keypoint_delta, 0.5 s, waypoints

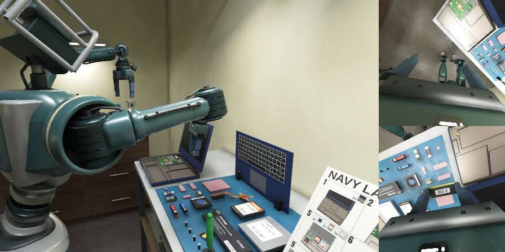R 19 309 913, -17 98 -4, -26 0 96, 62. L -324 84 1116, 0 100 0, 78 0 -63, 110. Base. Camera 490, 0 21 98, 100 1 0

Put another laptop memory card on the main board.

R487500512504501513498500482 L500501500 B500500500
